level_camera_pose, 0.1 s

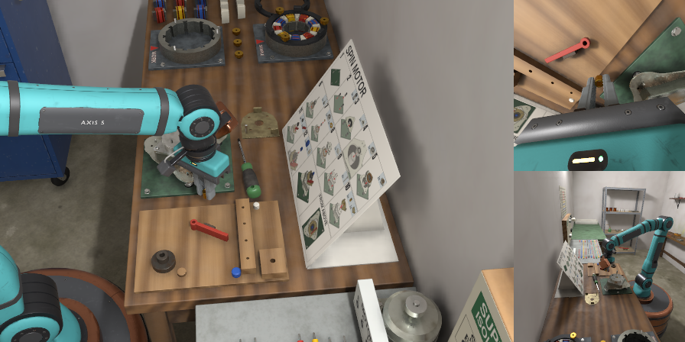R -123 937 831, 1 100 0, -82 1 57, 15. Camera 1801, -1 73 69, 100 1 0
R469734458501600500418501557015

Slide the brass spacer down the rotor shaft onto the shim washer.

R465721466506600504425502566009
